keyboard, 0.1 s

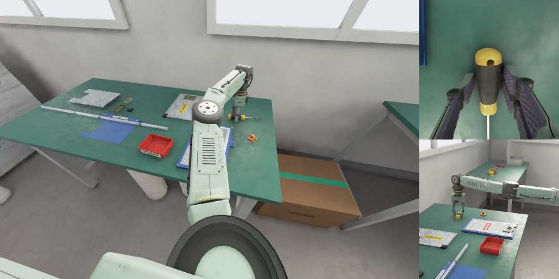R 156 509 668, 0 100 0, 4 0 100, 42. Base. Head 13 47. Camera 530, 0 73 68, 100 0 0

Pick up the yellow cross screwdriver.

> x38
